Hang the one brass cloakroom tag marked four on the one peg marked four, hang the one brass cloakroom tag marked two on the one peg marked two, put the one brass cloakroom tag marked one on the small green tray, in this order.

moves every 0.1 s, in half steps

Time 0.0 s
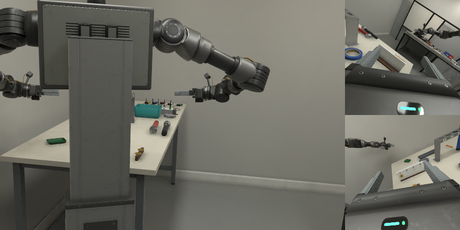C512 R514564680405511528529514595110e586531596 L364572685596507526527473408110e311532602

hold
B500500499
B500500495
B500500489
B500500483
B500500478
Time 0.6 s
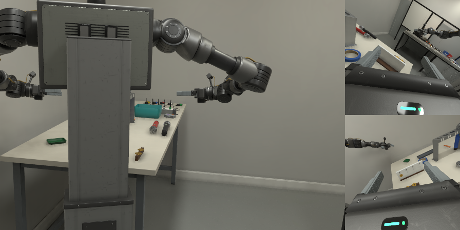C512 R517564678405511531532514594110e588531592 L368572687597507524525473407110e313532605

R503500500 B500500473
L503500500 B500500468
R501500498 B500500463
B500500458
B500500453
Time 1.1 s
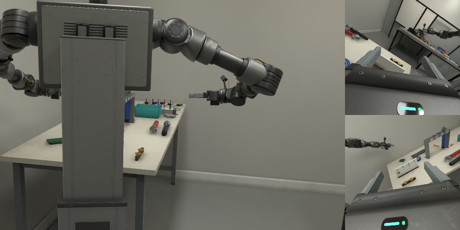C512 R534564667410511543544514589110e593531573 L387572696599507511513473404110e322532622

B500500449
R501500498 L502498501 B500500444
B500500441
B500500438
L501500498 B500500433
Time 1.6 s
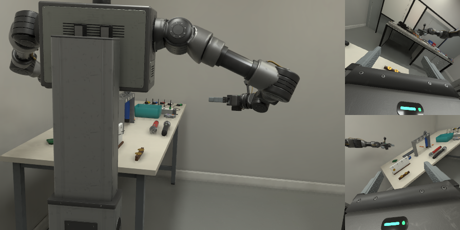C512 R559564645421511561562514578110e596531540 L421572704599507490492473404110e342532645

B500500429
B500500427
R501500498 B500500424
B500500423
B500500419
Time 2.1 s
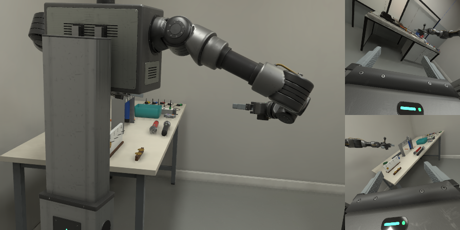C512 R583564608441511580581514557110e589531498 L467572704592507463466473410110e374532669

R498498499 B500500417
L501500498 B500500417
B500500414
B500500414
B500500413
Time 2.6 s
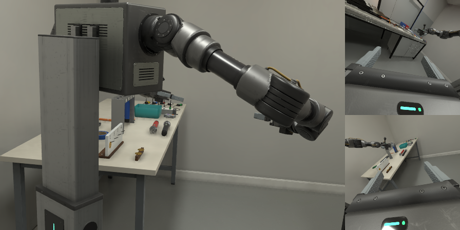C512 R596564566466511594594514532110e567531454 L512572690578507438441473424110e418532684

B500500415
B500500415
B500500414
B500500416
B500500417
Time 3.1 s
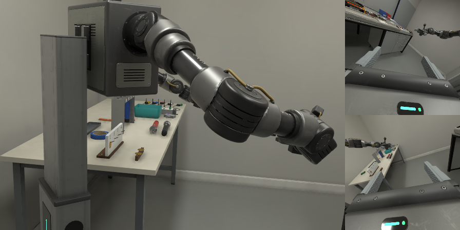C512 R594564510502511599599514497110e532531418 L559572656551507414418473449110e465532685

B500500419
B500500420
B500500422
B500500424
B500500427
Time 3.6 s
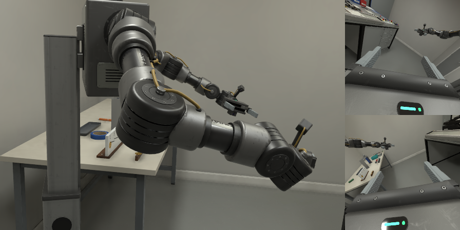C512 R577564467531511594594514468110e491531397 L588572616523507403407473476110e506532672

B500500431
B500500435
B500500438
B500500442
L499500504 B500500445
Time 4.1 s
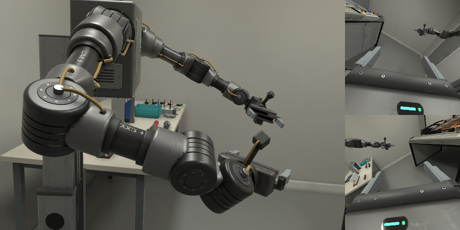C512 R555564436553511584583514446110e455531390 L601572579499507400404473499110e535532653

R502500501 B500500450
B500500455
B500500460
B500500465
B500500469
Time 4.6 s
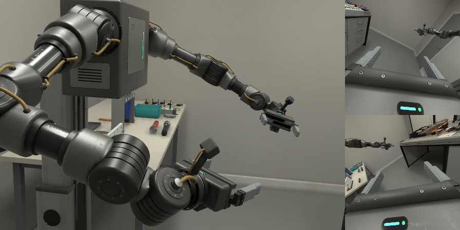C512 R536564419566511574573514433110e429531390 L605572552483507402405473515110e552532636

B500500475
R500500503 L499498502 B500500480
B500500485
R503498502 L500500503 B500500491
B500500496
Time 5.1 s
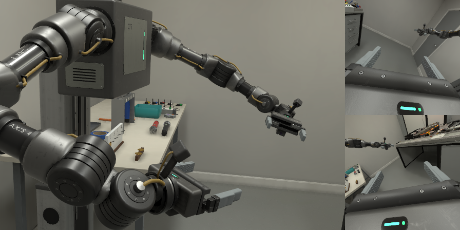C512 R527564413571511569568514428110e419531391 L605571541476507403406473521110e558532628

hold
L500500503
hold
hold
hold
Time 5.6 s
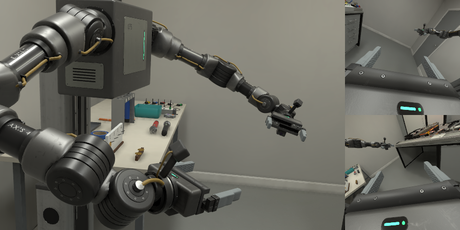C512 R527564413571511569568514428110e419531391 L605572541476507403406473522110e558532628

L495508516503494502496
L493518535505486507492
L487526558507478511500
L480532573510472513494
L474536581512468514500
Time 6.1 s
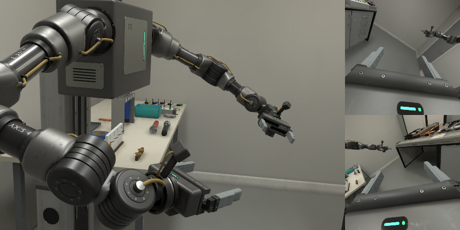C512 R527564413571511569568514428110e419531391 L601578554493513401407464502097e551533644

L471536582512468514496
L469534580512468514500
L467534576510468516496
L463532575510468516500
L460532576512468514496
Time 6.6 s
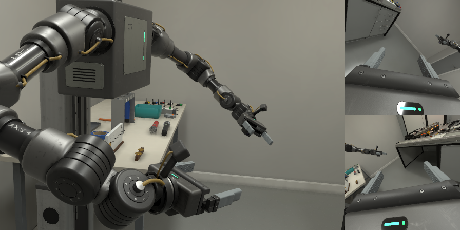C512 R527564413571511569568514428110e419531391 L592587575520524405417453470085e533531667

L457530576512468514500
L456528575512468514495
L453528572512468514500
L451526571512468514496
L450524570512470514500
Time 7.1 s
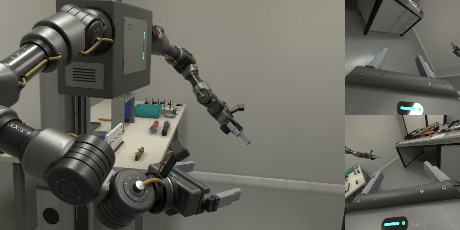C512 R527564413571511569568514428110e419531391 L580595595543538418437448442076e517524682

L447524570510470516496
L442524569510468516500
L441524568512468514496
L440522565512468514500
L439520564512468514495
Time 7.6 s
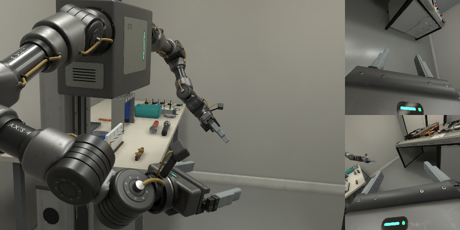C512 R527564413571511569568514428110e419531391 L564601614558553439465448422063e505515690

L437520563512468514500
L437520563512468514496
L436518561512468514500
L431518560512468514496
L431516560512468514500
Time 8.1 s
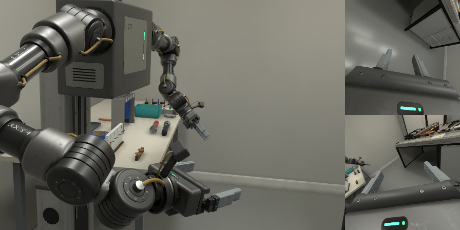C512 R527564413571511569568514428110e419531391 L548605629564566461494454412055e499509693

L431516558512468514496
L430516556512468514500
L428516555512468514500
L428518552512468514500
L426518551512468514500
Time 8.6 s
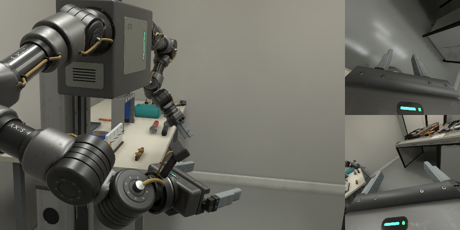C512 R527564413571511569568514428110e419531391 L528609644562578488527465410051e495510693

L426516551513468516500
L426516551513468516500
L425518550512466514500e491538495
L424518547512468514500e485540493
L425518545512468514500e477538494
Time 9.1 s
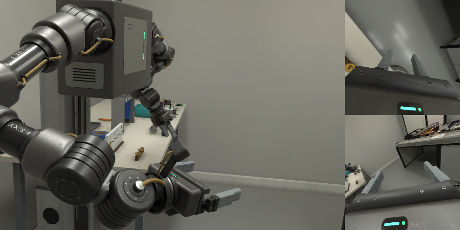C512 R527564413571511569568514428110e419531391 L505614659548586517559482422051e492518693

L423520546512468514500e468534495
L424522544512468514500e463528496
L421524542512468514500e456524498
L422528540511472512500e454522499
L423534539510478510500e453514501
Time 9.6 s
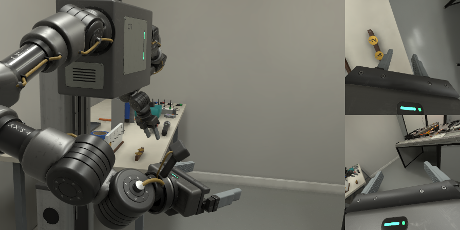C512 R527564413571511569568514428110e419531391 L486620669531588535579496439051e482525692

L429542535505488507500e456508501
L437546531e467512497
L454546522e479518494
L473542512e483518492
L488532506
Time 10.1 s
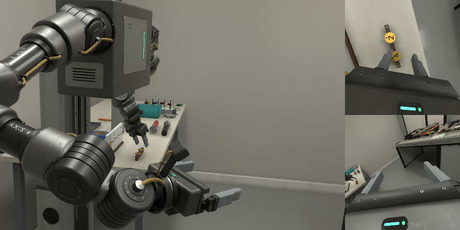C512 R527564413571511569568514428110e419531391 L471632677527588539582500443051e473529691

L493522502
hold
L498502499
hold
hold
L493508502
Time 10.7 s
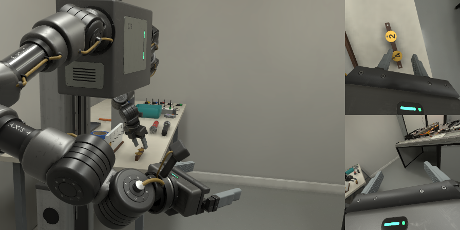C512 R527564413571511569568514428110e419531391 L471635677527588538582500443051e473530690

L488520506
L485532506
L486538504
L492532504
L497522500
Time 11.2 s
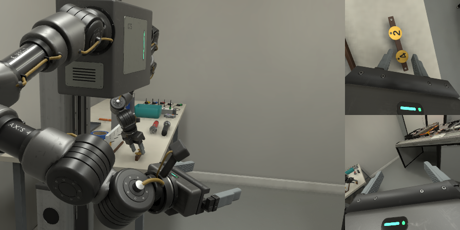C512 R527564413571511569568514428110e419531391 L467643678527588538582500443051e470535689

L500512500
L501506498
hold
hold
L499500502500500500477
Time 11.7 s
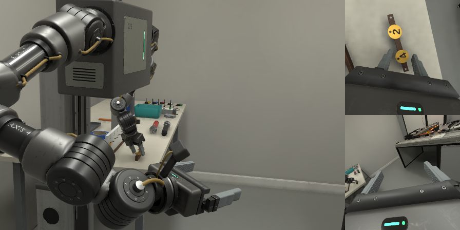C512 R527564413571511569568514428110e419531391 L468644678527588538582500443051e470536688

hold
hold
hold
L500498500
L500490500500500503492
L499480504501500506500
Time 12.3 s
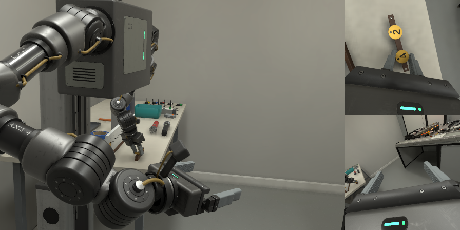C512 R527564413571511569568514428110e419531391 L467643678526588538582501443034e470535688

L497468513500502513500
L495460519500504523500
L493460525499504533500
L491464534500506536500
L489466540499506537500
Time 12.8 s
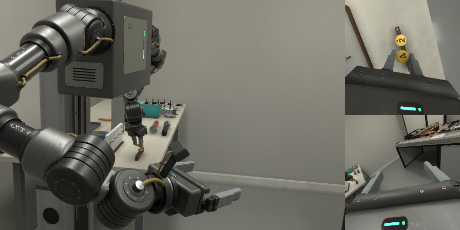C512 R527564413571511569568514428110e419531391 L466634684508592538578518440034e483519694

L484470543499504537500
L482472545500504538500
L483476548501506537500
L483478550501506537500
L481482549501504537500
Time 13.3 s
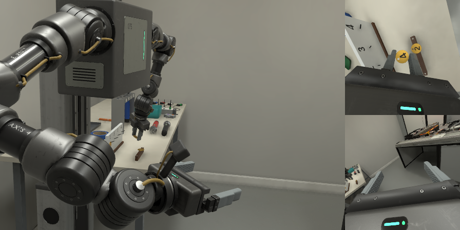C512 R527564413571511569568514428110e419531391 L462627695480590538564542436034e494506694

L483484550500504538500
L483486550501504537500
L480488551501504537500
L479490549501506537500
L477490548500506536500
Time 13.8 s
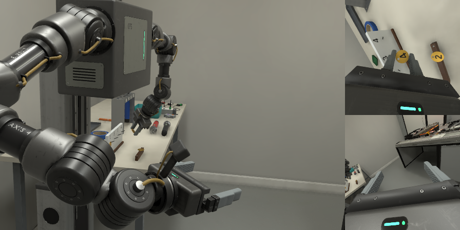C512 R527564413571511569568514428110e419531391 L456623709453578540544561433034e495507694

L478494547500504536500
L475496547501504537500
L475498547501506537500
L472502542501506534500
L470506535501506531500
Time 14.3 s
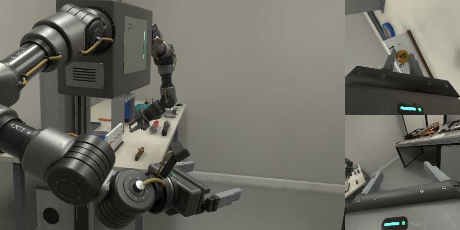C512 R527564413571511569568514428110e419531391 L450622721431559542519571432034e493520692

L474508526500506526500
L482508513501504518500
hold
L497502500
hold
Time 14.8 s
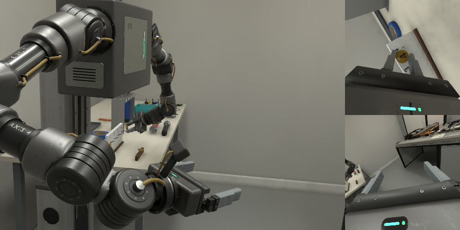C512 R527564413571511569568514428110e419531391 L446624725425549544507573432034e492530689

hold
L501506506
L501512511
L499522517
L498528522
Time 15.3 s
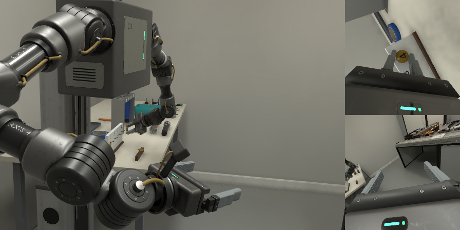C512 R527564413571511569568514428110e419531391 L445628728425549544507573432034e492533688

L495526519
L493520515
L494514508
L495508503
hold
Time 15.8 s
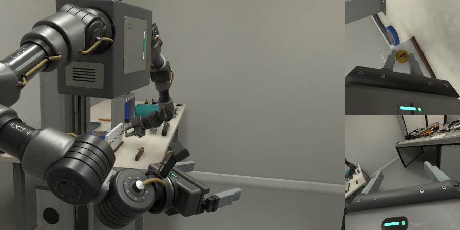C512 R527564413571511569568514428110e419531391 L444632730425549544507573432034e491539685

hold
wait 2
L498500499
L496502499
L493504499
L490504500
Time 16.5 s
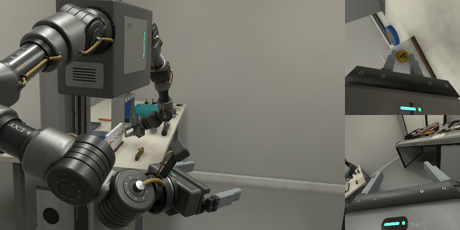C512 R527564413571511569568514428110e419531391 L443632730425549545507573432034e490539685

L486506502
L486506502
L489504501
L492504501500500500516
hold
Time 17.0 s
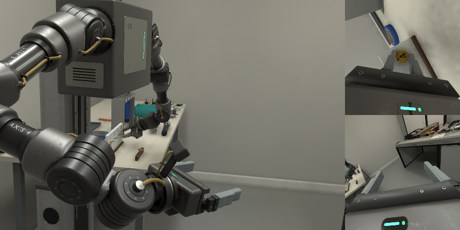C512 R527564413571511569568514428110e419531391 L440634731425549544507573432038e489540685

hold
hold
hold
hold
L512494497500500497500
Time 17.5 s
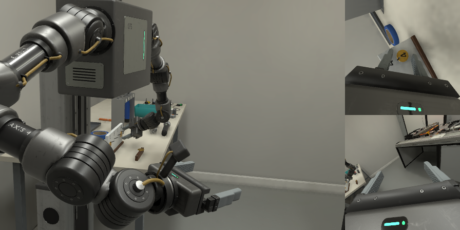C512 R527564413571511569568514428110e419531391 L440633731425549544507573432050e489540685

L526490493501500493500
L537488486499498482500
L540486478498498470500
L538482474497498465500
L536484470497496462500
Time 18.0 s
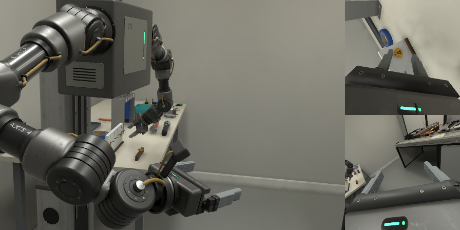C512 R527564413571511569568514428110e419531391 L450630726438566543524568431050e491525691

L535486466497496462500
L533488465496498461500
L530490462496498461500
L530490460497496462500
L526492457497496462500
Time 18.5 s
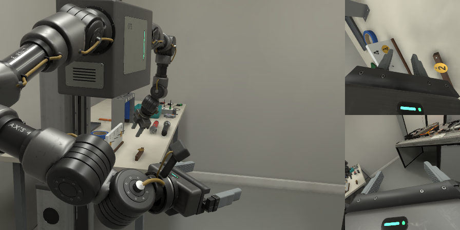C512 R527564413571511569568514428110e419531391 L458627717461583541546556431050e494507694

L525492459497498459500
L522494459497498459500
L522498456497498462500
L522500456497498462500
L521504458498498460500
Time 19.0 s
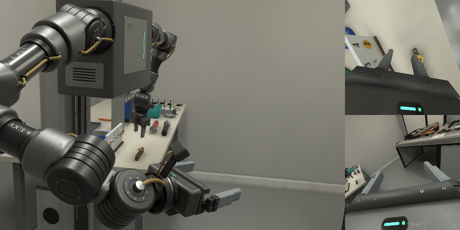C512 R527564413571511569568514428110e419531391 L465626704496592538566531431050e494503695

L518508458497498459500
L517514460497498462500
L513524464498498460500
L510530472500498462500
L504528483499500469500
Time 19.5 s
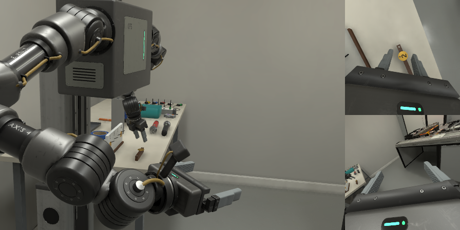C512 R527564413571511569568514428110e419531391 L469631694526589537574506433050e481517694

L502522491499500479500
L500514497499500489500
L501506498501500496500
hold
L500500500
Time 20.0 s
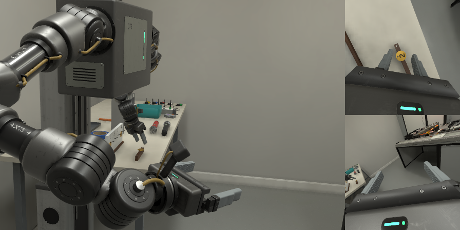C512 R527564413571511569568514428110e419531391 L469633694532587537575500433050e475523693

L500502500
L500512500
L502524501
L502536501500502500500
L503540500
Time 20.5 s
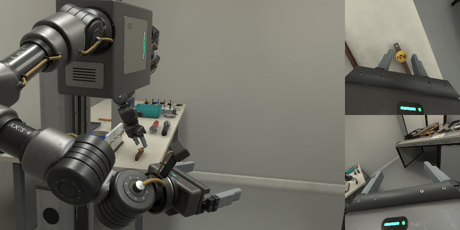C512 R527564413571511569568514428110e419531391 L470639694533587536574500433050e473526692

L500534500
L500524500
L498514499
hold
hold
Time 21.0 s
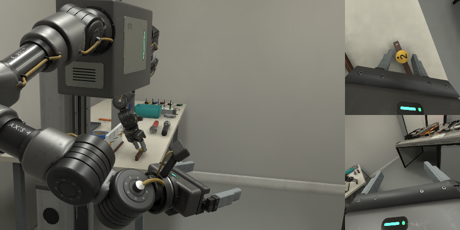C512 R527564413571511569568514428110e419531391 L470644694533587536574500433050e472530691

L501500498498500499478
hold
L500500500500500500500
L499500502
hold
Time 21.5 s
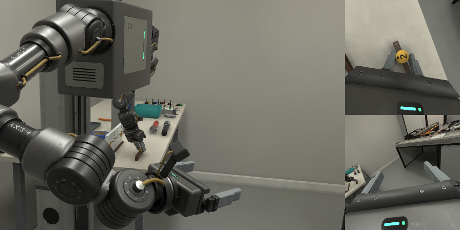C512 R527564413571511569568514428110e419531391 L470644694533587536574500433034e472530690

hold
L500498500500500500491
L498490499499500504500
L498480499500500510500
L497472500502502520500
L494468498502502530500
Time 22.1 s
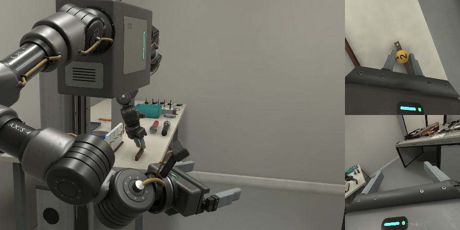C512 R527564413571511569568514428110e419531391 L469639694524590537573508432034e476525692

L490464497501502537500
L487466497503502538500
L484468498503504538500
L480468497503504538500
L477470497502502540500
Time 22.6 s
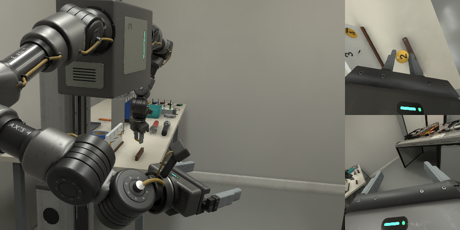C512 R527564413571511569568514428110e419531391 L465631692494592539564533430034e490510694

L474472497502502540500
L473474496503502538500
L471478495503502538500
L467480497504502539500
L464484497504502539500
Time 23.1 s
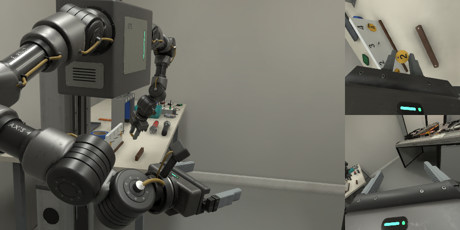C512 R527564413571511569568514428110e419531391 L457624691464584541546554430034e494509694

L464488497504502539500
L464490497504502539500
L464494497504502539500
L463498499504502539500
L463502499503504538500
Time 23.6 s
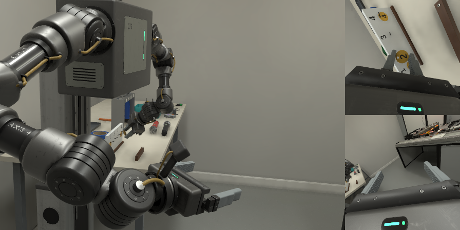C512 R527564413571511569568514428110e419531391 L448622690440567544525568431034e493523691

L463506499503504538500e506570474
L470508499503502531500e510560475
L484508500502502520500e508542481
L492504501501502511500
hold
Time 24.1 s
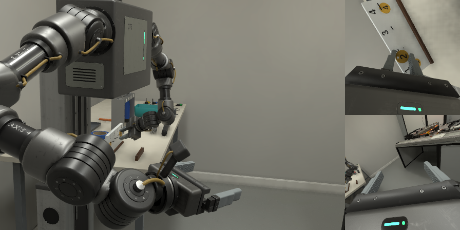C512 R527564413571511569568514428110e419531391 L442624690427550546507573432034e494536686

L497500500
hold
L500502500
L500506503
L499514507
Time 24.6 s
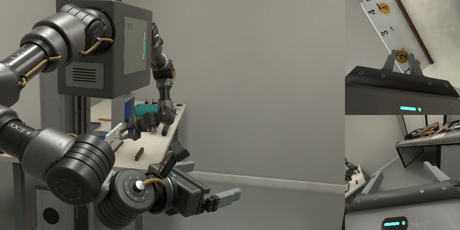C512 R527564413571511569568514428110e419531391 L441625691427550546507573432034e494537685

L497522513e508508493
L495528516e509512492
L496528515
L491520511
L492512507
